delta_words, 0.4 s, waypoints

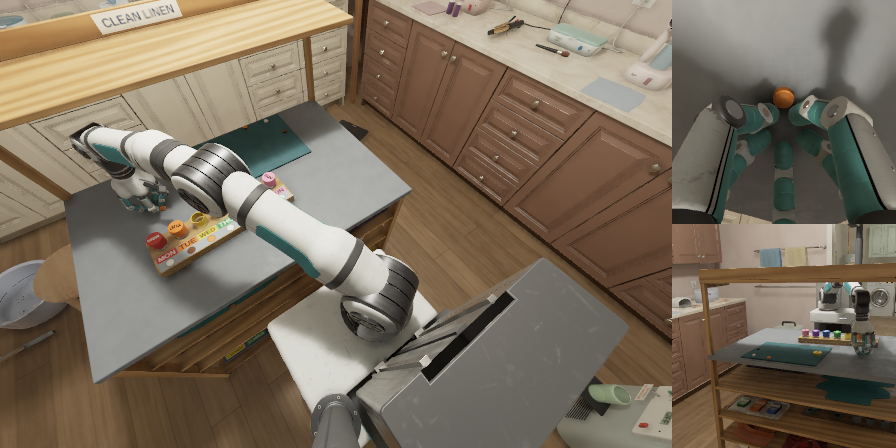R -587 652 479, -10 99 3, -95 -9 -31, 25, tips 0 -21 147, 20 -6 146, 12 17 146, -12 16 147, -19 -6 146. Base. Camera 676, 0 85 52, 100 0 0

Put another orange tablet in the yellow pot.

R right 26 up 8 near 9 tipnear 1 cw 6 tipright 4t500500500i500500500m500500500r500500500l500500500
